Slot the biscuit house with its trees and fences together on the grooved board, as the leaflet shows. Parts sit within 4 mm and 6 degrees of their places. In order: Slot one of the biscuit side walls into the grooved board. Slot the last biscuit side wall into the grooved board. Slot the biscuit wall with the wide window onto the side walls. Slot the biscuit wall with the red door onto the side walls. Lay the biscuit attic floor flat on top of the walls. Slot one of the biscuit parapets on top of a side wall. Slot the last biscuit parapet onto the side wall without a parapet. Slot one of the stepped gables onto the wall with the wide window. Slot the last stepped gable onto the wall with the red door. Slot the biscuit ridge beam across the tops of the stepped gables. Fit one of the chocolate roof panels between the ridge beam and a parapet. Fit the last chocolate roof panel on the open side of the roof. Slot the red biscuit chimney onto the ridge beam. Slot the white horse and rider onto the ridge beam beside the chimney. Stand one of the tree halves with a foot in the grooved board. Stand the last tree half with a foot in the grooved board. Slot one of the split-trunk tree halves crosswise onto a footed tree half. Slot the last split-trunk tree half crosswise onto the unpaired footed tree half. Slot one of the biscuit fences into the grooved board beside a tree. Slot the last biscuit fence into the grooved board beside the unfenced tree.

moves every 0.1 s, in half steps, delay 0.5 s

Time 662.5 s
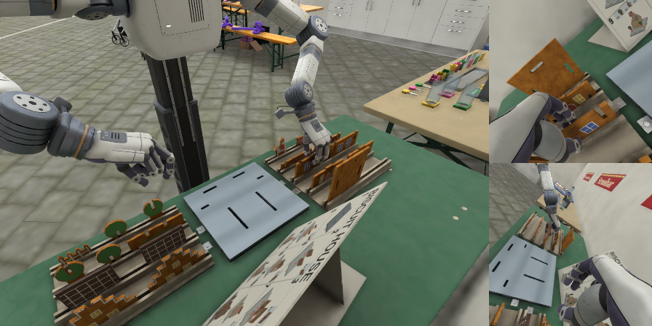C539 R452589346521598508591478536031t515524624i523570626m506570625r490540567l478539560e359507364 L555641422500600500440500580013t515469624i524440625m506441626r490459566l479461560e563562517

Lt501489496i499504497m499504496r500500497l500500498
Lt501483493i498506496m499507495l500500497
Li498507497m499508496r500500497
L500496500m499509496r500500497l501500497
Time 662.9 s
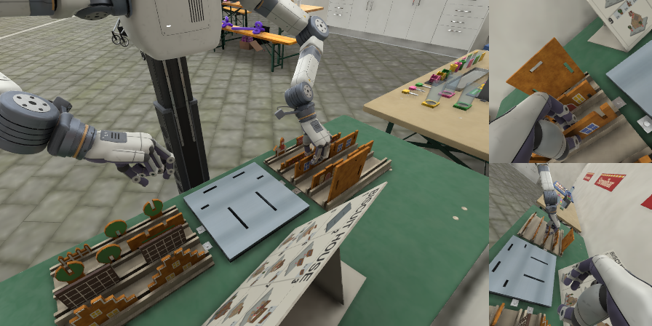C539 R452589346521598508591478536031t515524624i523570626m506570625r490540567l478539560e359507364 L555641422500600500440500580005t515465624i524445626m506446626r490459566l479461560e563563517

L500490500t502485495i498508497
L500474500r500500497l501499498
L498456500r500500497l500500498
L493436494500504500500
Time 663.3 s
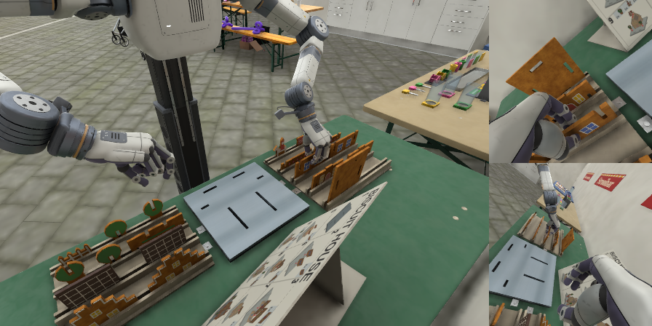C539 R452589346521598508591478536031t515524624i523570626m506570625r490540567l478539560e359507364 L555641422500600500440500580002t515463624i524446625m506446625r490459564l479461557e563563517

L486432489500510500500r499499497l500500498
L467448474500524500500
L451472462502534500500e511494470
L441494453501540502500r500499499l500499499e508502457
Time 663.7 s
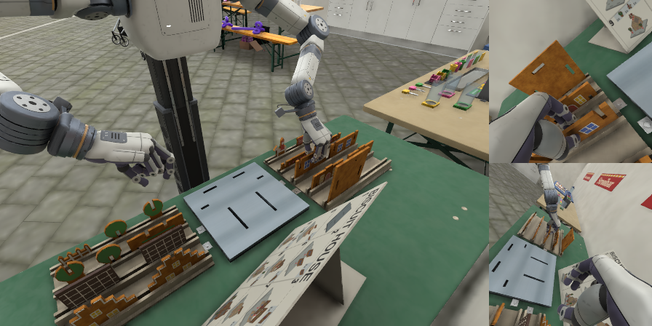C539 R452589346521598508591478536031t515524624i523570626m506570625r490540567l478539560e359507364 L555638422500600500440500580002t515463624i523446625m506446625r491460560l480460555e563562517

L440500449500542502500
L440502451500544502500
L440502451498544500500r500499499l500499499
L441502453498542500500
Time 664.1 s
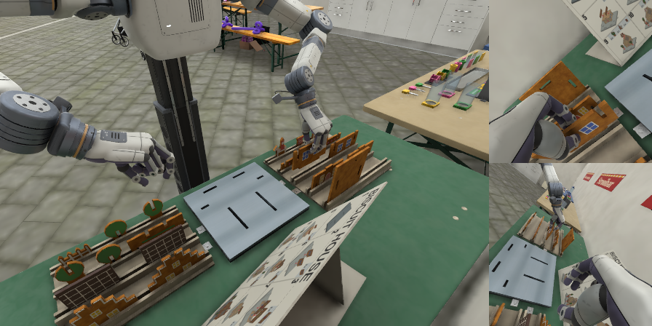C539 R452589346521598508591478536031t515524624i523570626m506570625r490540567l478539560e359507364 L551627419500600500448500586002t515463624i523446625m506447625r490459557l479460552e566558517

L441504453500542500500
L440502451500542502500
L440502451500542502500e499492434
L440502451500542502500
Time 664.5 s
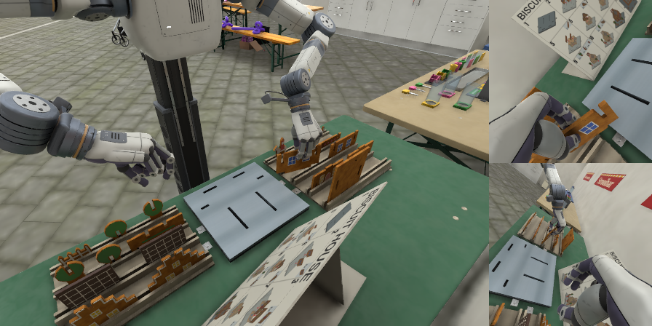C539 R452589346521598508591478536031t515524624i523570626m506570625r490540567l478539560e359508364 L539627410499600500474499597002t515463624i523446625m506447625r490458557l479459552e567559509

L439502453500542500500
L439502453500542500500
L439502453498542501500
L442502451498542501500
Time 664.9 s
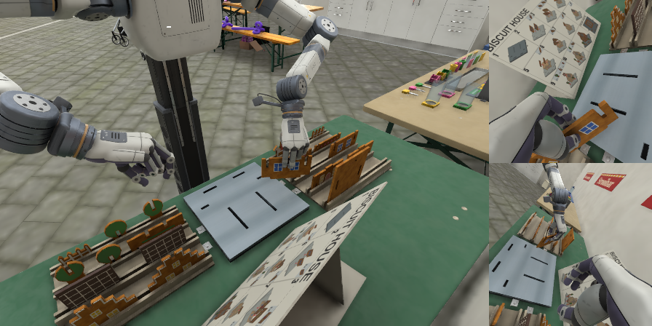C539 R452589346521598508591478536031t515524624i523570626m506570625r490540567l478539560e359508364 L528628401499600500501500600002t515463624i523446625m506447625r490458556l478459551e566560499

L441502453500542502500
L440500451500542500500
L440502451500542500500e470480419
L440502451498542500500
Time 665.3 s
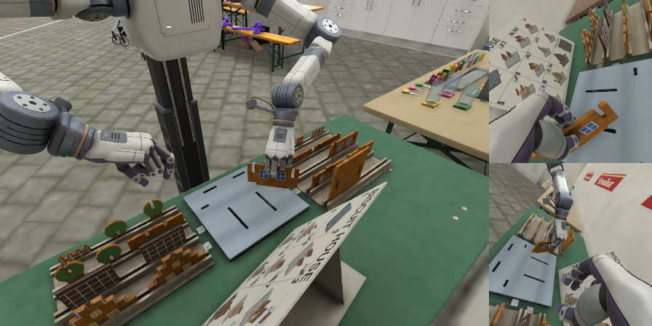C539 R452589346521598508591478536031t515524624i523570626m506570625r490540567l478539560e359508364 L516629392499600500529500596002t515463624i523446625m506447625r490458556l478459551e565558485

L441504453500542502500
L441512455500542502500t501484494
L446520458500538500500i499507497
L463532473498526500500
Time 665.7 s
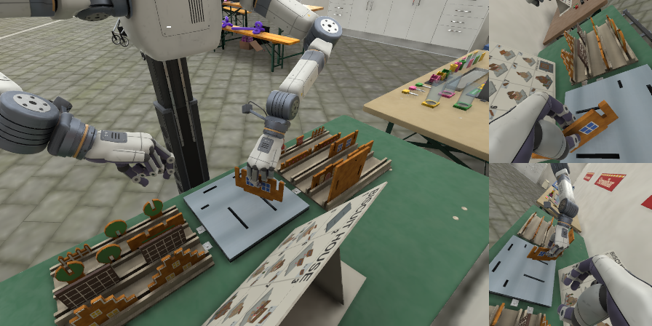C539 R452589346521598508591478536031t515524624i523570626m506570625r490540567l478539560e359508364 L505629383499600500554500584002t515463624i523446625m506447625r490458556l478459551e561555471

L481534485498514500500
L497526497
L500510500
hold
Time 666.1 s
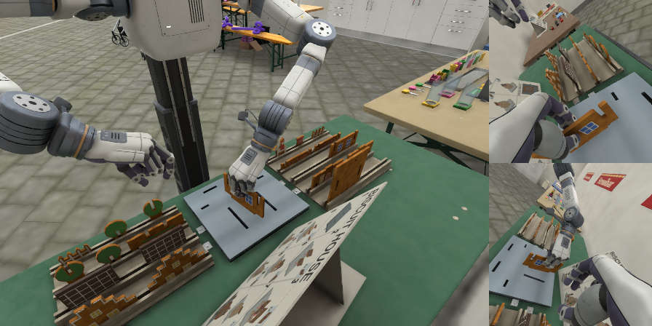C539 R452589346521598508591478536031t515524624i523570626m506570625r490540567l478539560e359507364 L495630375498600501572501569002t515463624i523446625m506447625r490458556l478459551e553555457

hold
hold
L498504500500504498500
L499508498499506496500
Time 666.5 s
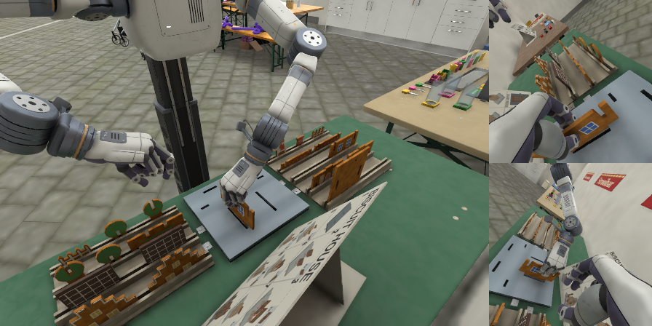C539 R451589346521598508591478536031t515524624i523570626m506570625r490540567l478539560e359507364 L490636371498600500580501560002t515463624i524446625m506447625r490458556l478459551e545559452

L499512498499506498500
L500514500
L500514500
L500512500
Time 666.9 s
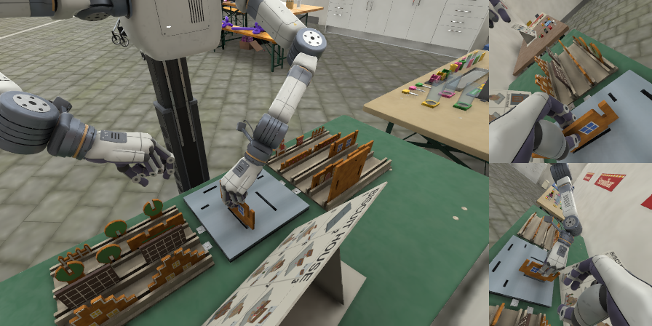C539 R451589346521598508591478536031t515524624i523570626m506570625r490540567l478539560e359507364 L490636371499600500580501560002t515463624i524446625m506447625r490458556l478459551e545559452

L500514498
L500516500
L500512500
hold
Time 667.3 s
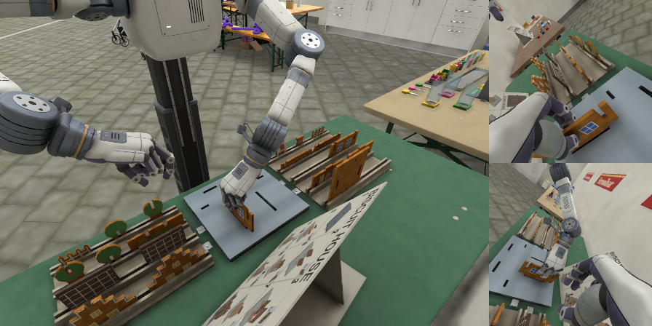C539 R451589346521598508591478536031t515524624i523570626m506570625r490540567l478539560e359508364 L490638371500600500582500557002t515463624i524446625m506447625r490458556l478459551e544560451

hold
Lt501488496i499505498m500506497
L500500500t500496499i500502500m500502499
Lt500501500i500499500m500499500
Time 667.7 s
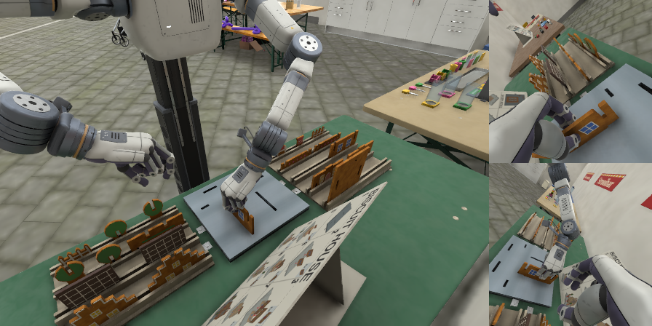C539 R452589346521598508591478536031t515524624i523570626m506570625r490540567l478539560e359508364 L490641371500600500582500557002t515463624i524446625m506447625r490458556l478459551e542562452

Lt500503500i500497500m500497500
Lt500505500i500495500m500495500
L500496500t500514500i500486500m500484500r500500503l500500503
L500478500t500510500m500487500r500501504l500501503e513482497
L502454500r500502507l501502506
L507434504500498500500r500501504l500501503
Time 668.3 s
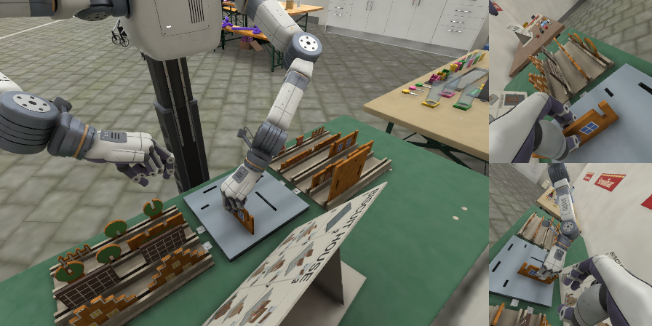C539 R452589346521598508591478536031t515524624i523570626m506570625r490540567l478539560e359508364 L490641371500600499582500557005t516465624i524445625m506445625r490458556l478459551e542562452

L516426512500494500500r500500503l500500503
L542442532500480500500r500500502l500500502
L571466556500468500500r500501503e575462567
L592490573502458500500r500500502
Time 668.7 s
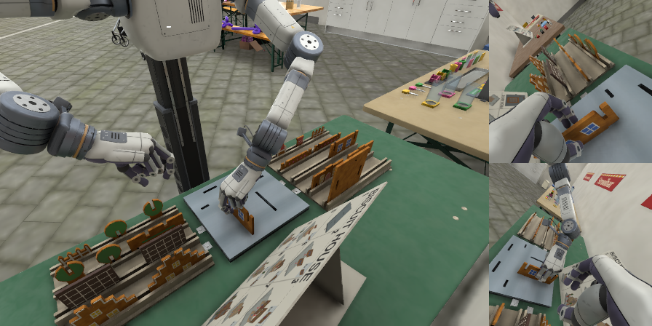C539 R452589346521598508591478536031t515524624i523570626m506570625r490540567l478539560e359508364 L490639371500600499582500557030t515476624i524432625m506431625r490458559l478459554e543561451

L596496574500456500500r500500502l501500501
L593502575502456500500r500500501
L592502573500456500500
L592502573500456500500
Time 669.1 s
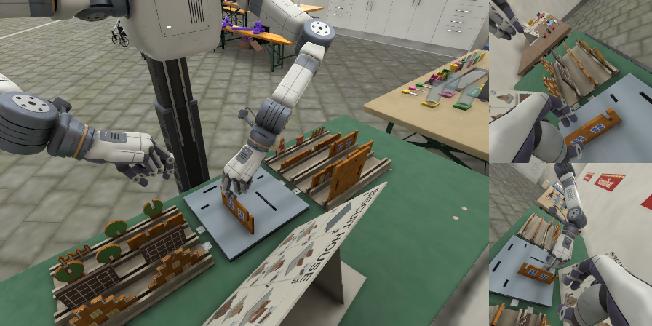C539 R451589346521598508591478536031t515524624i523570626m506570625r490540567l478539560e359508364 L493628373500600499579500561031t515477624i524430625m506430625r490459564l478460557e551554454

L594500574500456500500
L596500574502456500500
L596502574502456500500
L594502574500456500500e510486595
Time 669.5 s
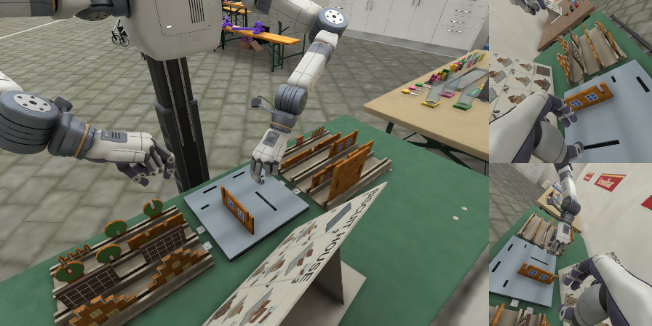C539 R452589346521598508591478536031t515524624i523570626m506570625r490540567l478539560e359508364 L511626387501600499559500580031t515477624i524430625m506430625r490460566l479460559e564550472

L594502574500456500500
L594500574500458500500
L594502574500456500500
L594502574500456500500
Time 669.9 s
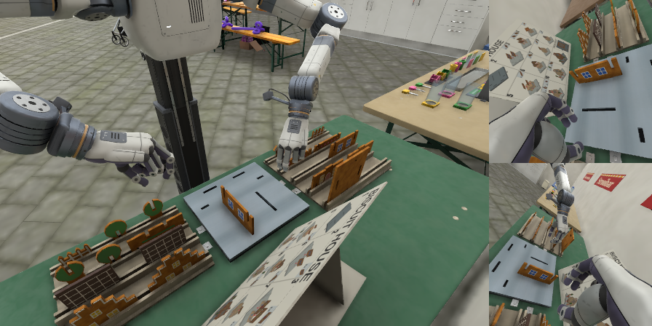C539 R452589346521598508591478536031t515524624i523570626m506570625r490540567l478539560e359508364 L531626402500600500530500595031t515477624i524430625m506430625r490460566l479460559e570550493

L594502574500456500500
L594500572502458500500
L594500572502458500500
L594500572500456500500
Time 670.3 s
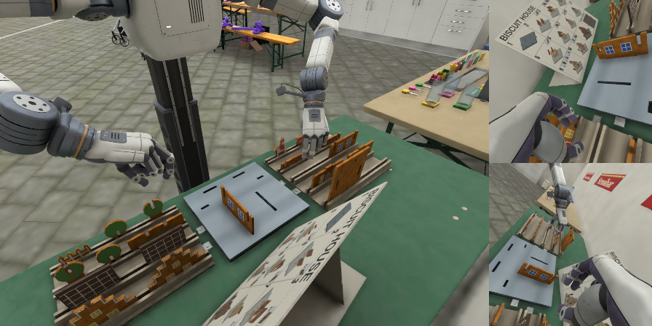C539 R451589346521598508591478536031t515524624i523570626m506570625r490540567l478539560e359508364 L546626415500600500506500600031t515477624i524430625m506430625r490460566l479460559e572547512

L593502575500456498500
L592506573500458500500
L583514565500462500500
L557526544500472500500
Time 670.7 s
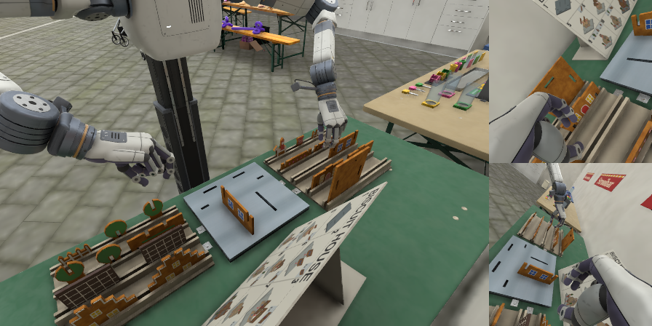C539 R452589346521598508591478536031t515524624i523570626m506570625r490540567l478539560e359508364 L567627430500600500474500597031t515477624i524430625m506430625r490460566l479460559e571543526

L529536523e501504494
L509528506e502508490
hold
hold
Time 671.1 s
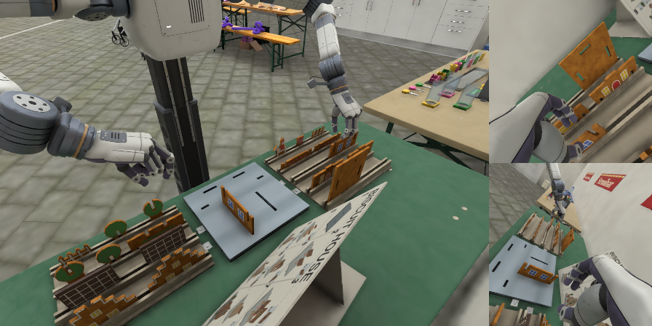C539 R451589346521598508591478536031t515524624i523570626m506570625r490540567l478539560e359508364 L584627444500600500448500585031t515477624i524430625m506430625r490460566l479460559e569538536

hold
hold
L500518500t500496500i500504500m500505500
L500536500500498500500
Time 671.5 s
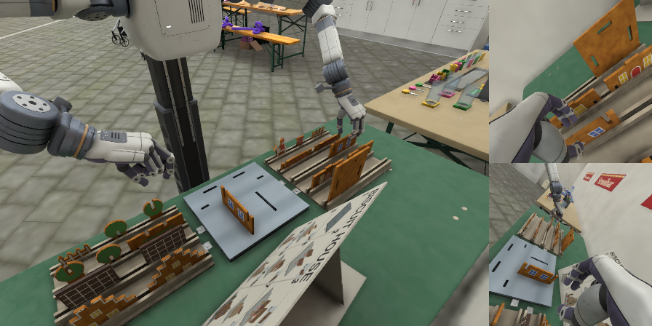C539 R452589346521598508591478536031t515524624i523570626m506570625r490540567l478539560e359507364 L590632448500600500441500580031t515477624i524430625m506430625r490460566l479460559e568538537

L500544500i500504500m500505500
L502536500t499497500i500504500m500505500
L502524500t499497500i500504500m500505500
L500512500i500504500m500505500
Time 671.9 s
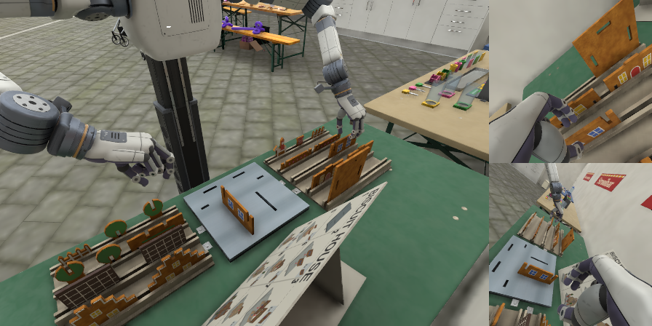C539 R451589346521598508591478536031t515524624i523570626m506570625r490540567l478539560e359508364 L590632449500600500441500580031t515477624i524431625m506430625r490460566l479460559e568538537

L500504500t500497500i500504500m500505500
Lt500497500i500504500m500505500
Lt500496500i500504500m500505500
Lt500496500i500505500m500505500
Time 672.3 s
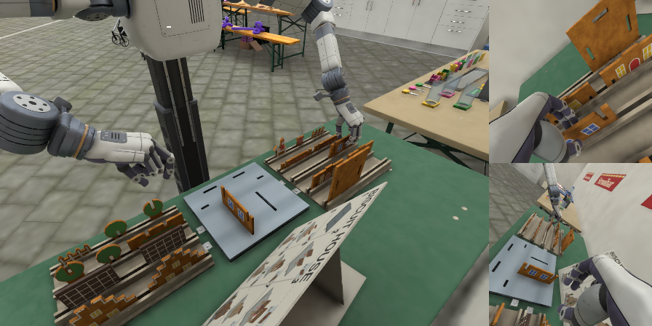C539 R452589346521598508591478536031t515524624i523570626m506570625r490540567l478539560e359508364 L590639448500600500440500580022t515473624i524435625m506437625r490460566l479460559e568542535

Lt500496500i500505500m500505499
Lt500496500i499505500m500501499
Lt501500500m500501499
Lt501494498i499502499m499504498r500500499
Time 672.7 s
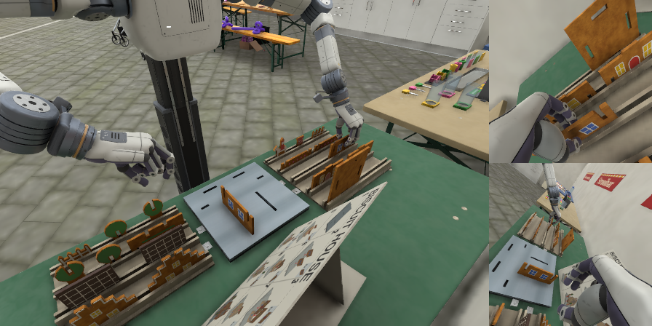C539 R452589346521598508591478536031t515524624i523570626m506570625r490540567l478539560e359508364 L590641449500600500440500580012t515469624i524441625m506443626r490460566l479460559e568543534

L500498500t501487496i499504498m499508497r500500497l500500498
L500492500t501483494i498506497m499509496
L500474500r500500497l500500497
L498456500t502484494i499507497m499510495r500500497
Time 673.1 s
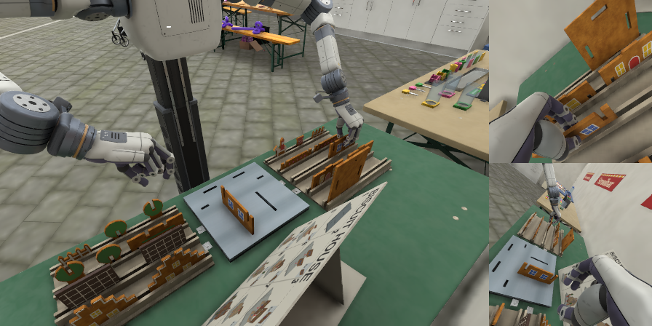C539 R451589346521598508591478536031t515524624i523570626m506570625r490540567l478539560e359508364 L590641449500600500440500580005t515466625i524446626m507446626r490460566l479460559e568543534

L493436496502504500500l501499498
L482428490502510500500r500500497l501499498
L458444476500522500500
L435470462500534500500t501484495r500500497l500500498
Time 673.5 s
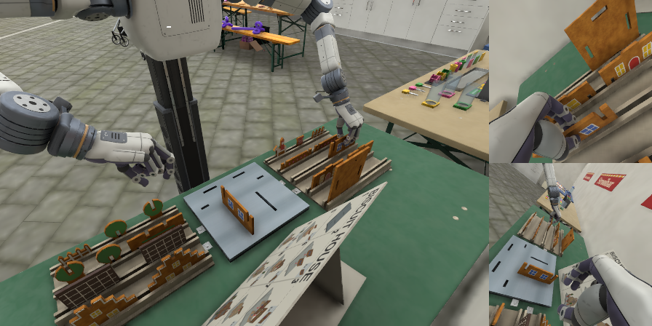C539 R452589346521598508591478536031t515524624i523570626m506570625r490540567l478539560e359508364 L590640448500600500440500580002t515465624i523447625m506447626r490460564l479460557e568543535

L420492454500542502500
L417498452500544502500r499499498l500500498
L419500452500544502500e510510467
L417500452500544500500e511512462
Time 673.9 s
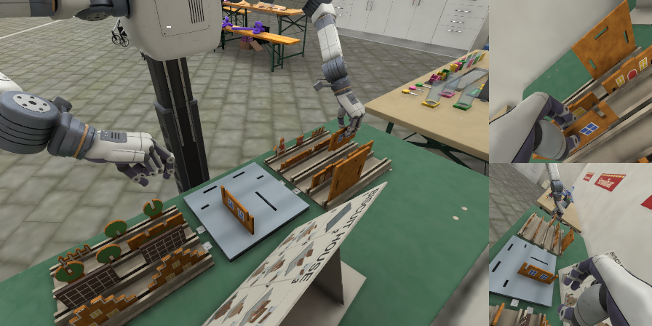C539 R452589346521598508591478536031t515524624i523570626m506570625r490540567l478539560e359508364 L588630448500600500442500581002t515464624i524447625m505448625r490460561l479460555e568537537

L419498452500544500500r500499499l500499499e512512458
L417500452500542502500e511516455
L419498452500542502500
L417500452500542502500r500499499
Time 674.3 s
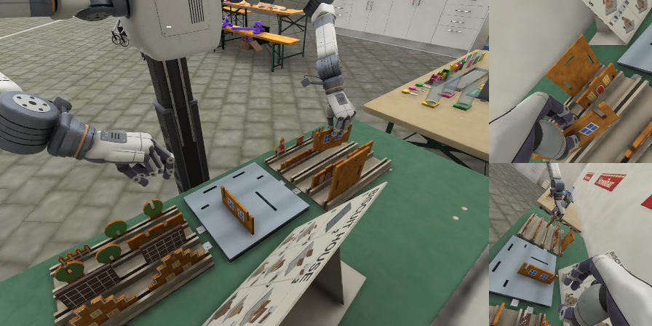C539 R452589346521598508591478536031t515524624i523570626m506570625r490540567l478539560e359508364 L573626439500600500467500594002t515464624i524447625m505448625r490459558l479459552e569537535

L419500452500544500500
L419500452500544502500
L420498448498544501500
L422498447498542501500e505506419
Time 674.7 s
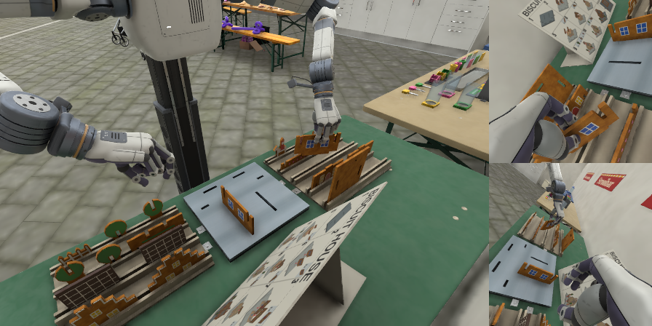C539 R452589346521598508591478536031t515524624i523570626m506570625r490540567l478539560e359508364 L558626430499600500495500600002t515464624i524447625m505448625r490458557l478458551e571540527

L426500441500542500500
L431500436500544500500
L434500431500544500500
L439498426500544502500
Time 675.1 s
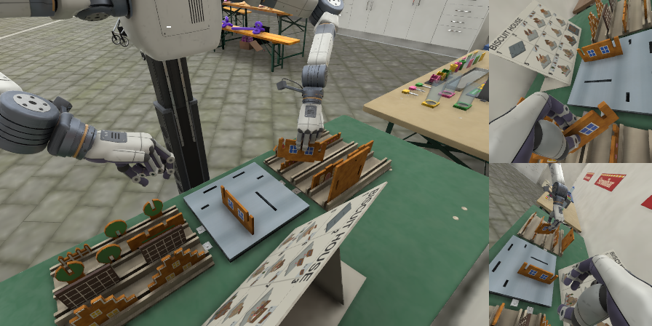C539 R452589346521598508591478536031t515524624i523570626m506570625r490540567l478539560e359508364 L542626421499600501523500597002t515464624i524447625m505448625r490458556l478458551e573543516

L441498420500544502500
L445502419500542502500t500484494i498507497r500499500
L450520424498538500500
L458540435498534500500
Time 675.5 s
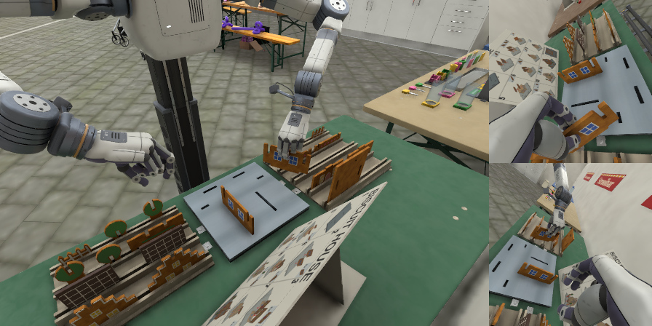C539 R452589346521598508591478536031t515524624i523570626m506570625r490540567l478539560e359507364 L530626411499600500546500589002t515464624i524447625m505448625r490458556l478458551e573544500

L471552458500522500500
L486548480
L499530498498502500500
hold
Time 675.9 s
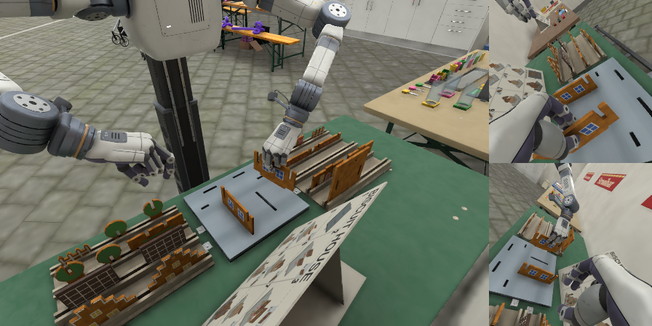C539 R452589346521598508591478536031t515524624i523570626m506570625r490540567l478539560e359507364 L518626397498600501569501572002t515464624i524447625m505448625r490457556l478458551e569547480

hold
L500500500500500500500
hold
hold
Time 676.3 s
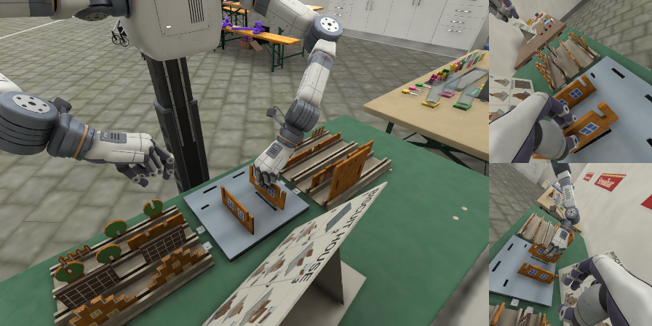C539 R451589346521598508591478536031t515524624i523570626m506570625r490540567l478539560e359507364 L512635388498600501580501560002t515464624i524447625m505448625r490457556l478458551e561554469

L498502500497504497500
L496506501495506495500
L496510501495506495500
L498512501
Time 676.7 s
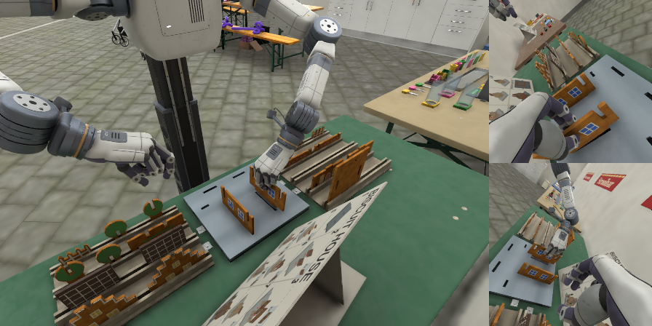C539 R452589346521598508591478536031t515524624i523570626m506570625r490540567l478539560e359507364 L512636388498600500580501560002t515464624i524447625m505448625r490457556l478458551e560555469

L500512500e497502495
L500512500e497502495
L500514500e495504495
L500516500
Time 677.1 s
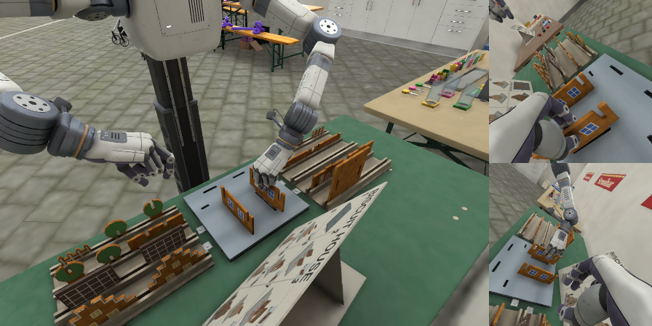C539 R452589346521598508591478536031t515524624i523570626m506570625r490540567l478539560e359507364 L512637388500600498582501558002t515464624i524447625m505448625r490457556l478458551e560555469

L500512500
L500506500
hold
hold
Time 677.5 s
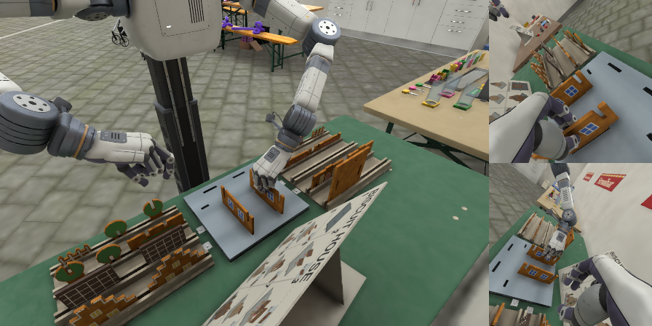C539 R452589346521598508591478536031t515524624i523570626m506570625r490540567l478539560e359507364 L512639387501600498582501557002t515464624i524447625m505448625r490457556l478458551e560556469

Lt499492498i499504499m500505498
L500500500t501500500i500500501m500501500
Lt500502500i500498500m500498500
Lt500504500i500496500m500496500
Lt500510499i500487499m500486499r500501502l500501501
L500498500t500513500i500485500m500484500r500500504l501503503
L500478500t500507500i500489500r500501504l500502505
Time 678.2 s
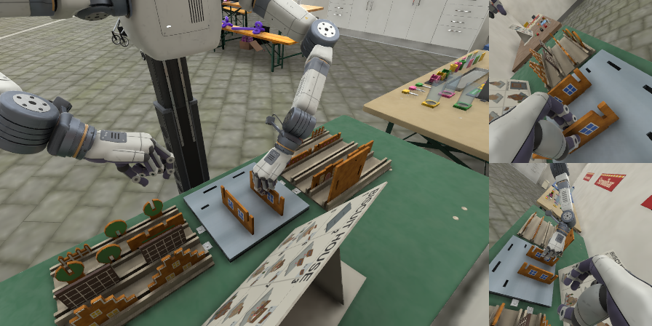C539 R451589346521598508591478536031t515524624i523570626m506570625r490540567l478539560e359507364 L512641387501600498582501557002t514464624i524447625m505448626r490457556l478458551e559557469

L502456500m501495500l500501503
L507434504500498500500r500503504l500500502
L516428510500492500500r500502504l501500502
L538442521500480500500r500501504e538454538
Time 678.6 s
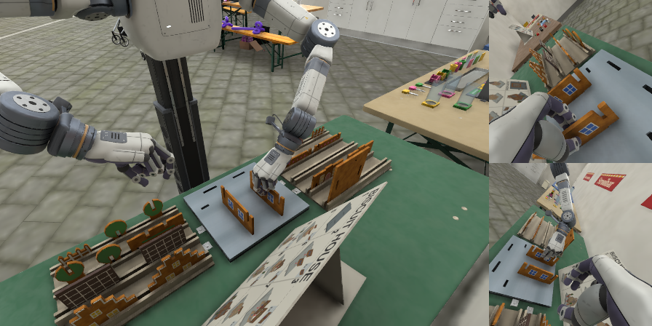C539 R452589346521598508591478536031t515524624i523570626m506570625r490540567l478539560e359507364 L512641387501600498582500557009t515468624i524444625m505444626r490457556l478458551e559557469

L564468534500466500500l500500502e540460557
L581490542501458502500r500500502l500500502e537470568
L584498545501456502500
L584500545500458502500l500500502
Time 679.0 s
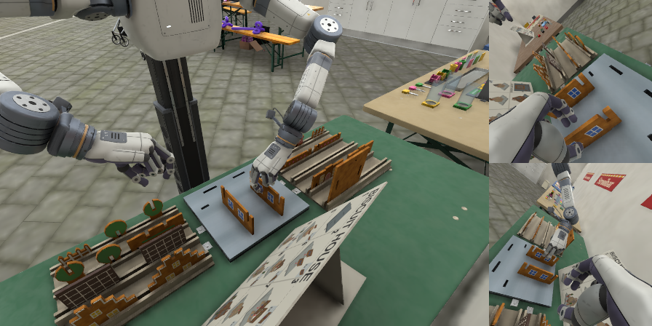C539 R452589346521598508591478536031t515524624i523570626m506570625r490540567l478539560e359507364 L512636387501600498582501557032t515477624i524430625m506430625r490458561l478461555e561553470

L582500544500458500500l500500501
L582502544500456500500
L580502544502456500500
L582502544500458500500
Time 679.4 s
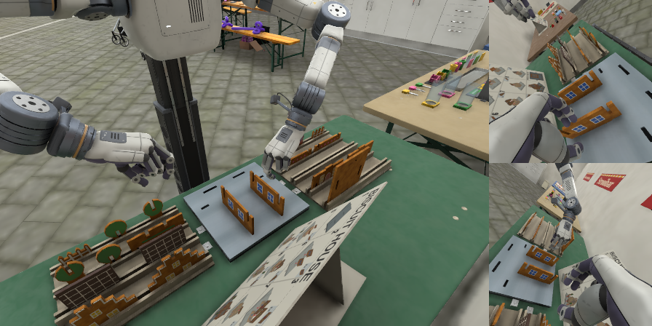C539 R451589346521598508591478536031t515524624i523570626m506570625r490540567l478539560e359507364 L520626392502600498572500569032t515477624i524430625m506430625r490460565l479461558e569546479

L584502545500458500500
L584502545500456500500
L583500542500456500500
L582502544502456500500e500490551
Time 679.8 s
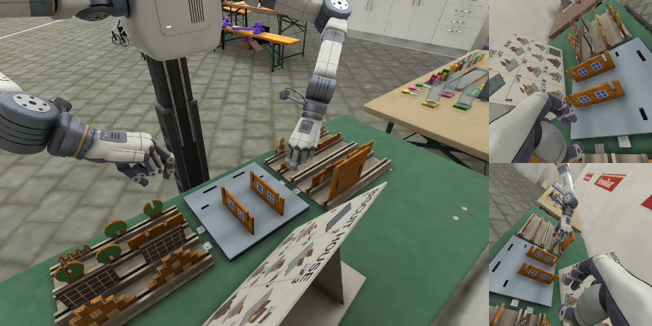C539 R452589346521598508591478536031t515524624i523570626m506570625r490540567l478539560e359508364 L538626401501600498547501588032t515477624i524430625m506430625r490460566l478461560e573543493

L582502544502458500500
L583500542500458500500
L584500543500456500500
L582502544500456500500
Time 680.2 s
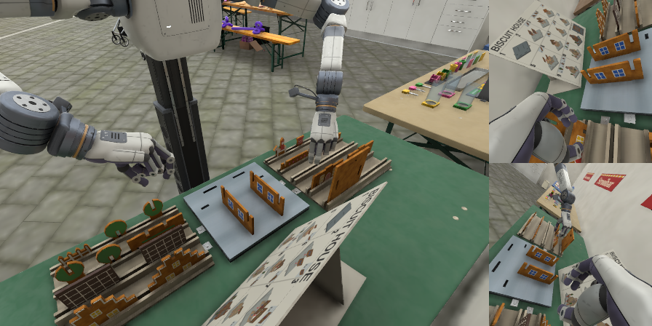C539 R452589346521598508591478536031t515524624i523570626m506570625r490540567l478539560e359508364 L554627410501600499520501598032t515477624i524430625m506430625r490460566l479461560e574542506

L582502544500456500500
L582502544500458500500
L584502545502458500500
L580506544502458500500
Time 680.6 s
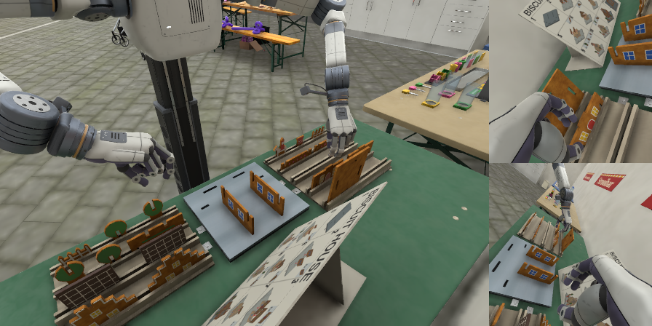C539 R451589346521598508591478536031t515524624i523570626m506570625r490540567l478539560e359508364 L569627418501600499492501600032t515477624i524430625m506430625r490460566l479461560e574541515

L577514541500460500500
L553528529500472500500
L529534515500484500500
L507528504
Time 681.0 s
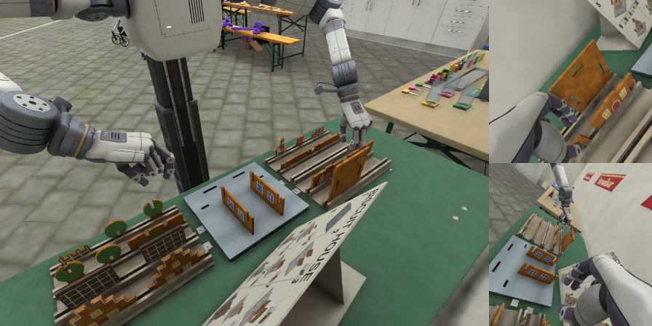C539 R452589346521598508591478536031t515524624i523570626m506570625r490540567l478539560e359508364 L583627425500600499467501595032t515477624i524430625m506430625r490460566l479461560e572540522

hold
hold
hold
L500518500t500496500i500504500m500505500e500504490
